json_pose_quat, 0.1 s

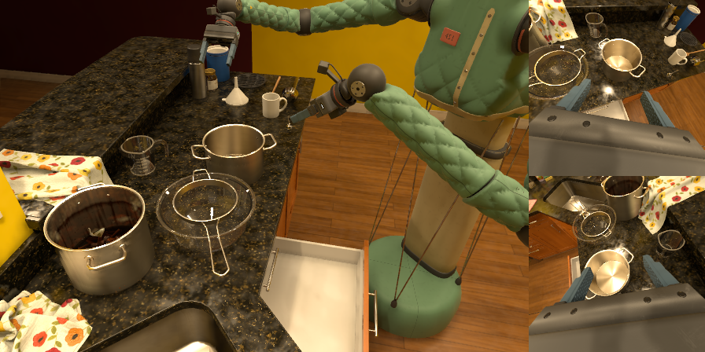R 757 -504 1303, 57 48 -67, 63 -77 -1, 89. L 700 -72 1284, 23 -74 -64, -96 -28 -2, 89. Camera 1317 665 1799, -43 -66 -61, -84 54 0
{"right": {"position": [0.757, -0.504, 1.303], "rotation": [0.143, -0.861, -0.303, -0.383], "gripper": 0.089}, "left": {"position": [0.700, -0.072, 1.284], "rotation": [0.249, 0.722, -0.546, 0.346], "gripper": 0.089}}

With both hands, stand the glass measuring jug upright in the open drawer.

{"right": {"position": [0.787, -0.512, 1.287], "rotation": [0.132, -0.860, -0.300, -0.391], "gripper": 0.084}, "left": {"position": [0.691, -0.125, 1.267], "rotation": [0.266, 0.706, -0.560, 0.342], "gripper": 0.084}}
